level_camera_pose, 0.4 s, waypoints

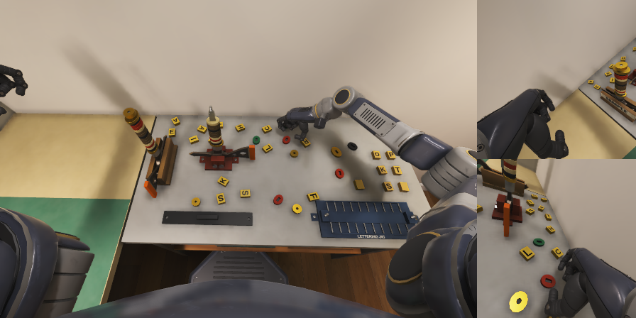R 191 619 460, -11 98 -14, -78 0 62, 24, tips 16 20 106, 17 74 108, 7 43 74, -10 40 66, -21 39 60. L -492 330 327, 9 100 -2, -19 0 -98, 26, tips 16 -19 107, 16 -75 108, 6 -44 74, -10 -40 66, -21 -39 59. Base. Head 1 60. Camera 1409, 0 87 50, 100 0 0
R548655365489598486422500562024t500500500i500500500m500500500r500500500l500500500 L377583332509600498481500402026t500500500i500500500m500500500r500500500l500500500 B500500500 E500500

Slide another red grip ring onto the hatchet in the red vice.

R546664363489598486422500562024m500500499r500500499l499500500 L377583332509600499481500402025t500500501
